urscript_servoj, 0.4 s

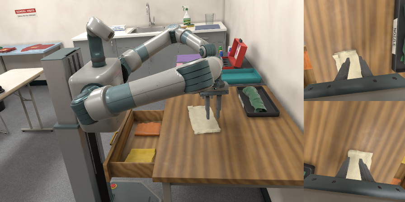R joints 109 11 -105 96 -72 77 -18, 565 34 898, 0 0 -100, -99 -15 0, 36. L joints 115 47 -113 113 104 -80 -27, 553 260 900, 0 0 -100, 100 5 0, 36. Torso joints 575. Base. Camera 471 -1057 1497, -16 89 -42, 99 14 -9
servoj([1.9044, 0.1883, -1.8313, 1.6738, -1.2594, 1.3526, -0.3143]) # right
rq_move(183) # right
servoj([2.0098, 0.8247, -1.9702, 1.9668, 1.8172, -1.3991, -0.4631]) # left
rq_move(183) # left
set_torso([0.575])
set_base([0.000, 0.000, 0.0000])

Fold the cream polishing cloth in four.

servoj([1.9034, 0.1806, -1.8350, 1.6561, -1.2587, 1.3544, -0.2988]) # right
servoj([2.0114, 0.8262, -1.9771, 1.9864, 1.8053, -1.3902, -0.3672]) # left
set_base([0.000, 0.000, -0.0001])
